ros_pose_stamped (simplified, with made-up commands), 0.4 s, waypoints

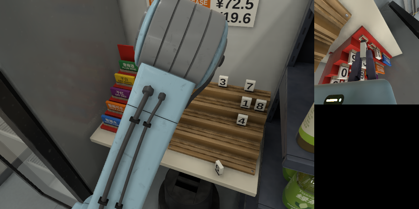R 483 90 112, 12 22 -97, -88 47 0, 11. Base. Camera 78 -176 678, 63 36 -69, 41 -91 -11
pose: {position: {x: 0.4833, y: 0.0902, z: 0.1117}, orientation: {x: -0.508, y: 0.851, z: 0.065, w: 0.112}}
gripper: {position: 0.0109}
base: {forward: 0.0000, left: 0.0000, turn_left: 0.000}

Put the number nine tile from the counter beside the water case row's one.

pose: {position: {x: 0.4990, y: 0.1441, z: 0.0934}, orientation: {x: -0.682, y: 0.720, z: 0.090, w: 0.095}}
gripper: {position: 0.0070}
base: {forward: 0.0000, left: -0.0001, turn_left: 0.000}
